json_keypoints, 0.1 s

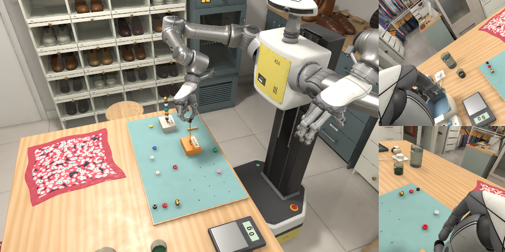R 555 76 166, -9 33 -94, 97 25 0, 0, tips 18 40 123, 19 64 124, 7 48 69, -11 46 62. L 398 546 416, 0 0 -100, -100 0 0, 104, tips 9 10 133, 25 -112 135, 6 -113 135, -11 -113 131. Base. Camera 933 949 888, -31 -72 -62, -92 40 -1
{"right": {"points": [565.9, 36.3, 278.4, 545.6, 74.0, 165.9, 565.0, 79.0, 165.8], "thumb": [17.8, 39.7, 122.8], "index": [18.9, 63.8, 124.0], "middle": [6.7, 47.9, 69.2], "ring": [-10.6, 46.3, 61.8]}, "left": {"points": [398.5, 545.9, 535.8, 336.4, 545.7, 415.9, 460.1, 545.7, 415.7], "thumb": [8.8, 9.9, 133.1], "index": [24.9, -112.5, 134.8], "middle": [6.5, -112.6, 135.3], "ring": [-11.4, -113.3, 131.3]}, "base": [0.0, 0.0, 0.000]}

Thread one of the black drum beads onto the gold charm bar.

{"right": {"points": [565.3, 36.0, 276.5, 545.0, 73.6, 164.0, 564.4, 78.6, 163.9], "thumb": [17.8, 45.7, 120.7], "index": [19.8, 58.6, 121.5], "middle": [6.6, 47.8, 69.8], "ring": [-10.5, 45.5, 61.9]}, "left": {"points": [398.4, 546.0, 535.8, 336.3, 545.7, 416.0, 460.0, 545.7, 415.7]}, "base": [-0.1, -0.1, 0.000]}
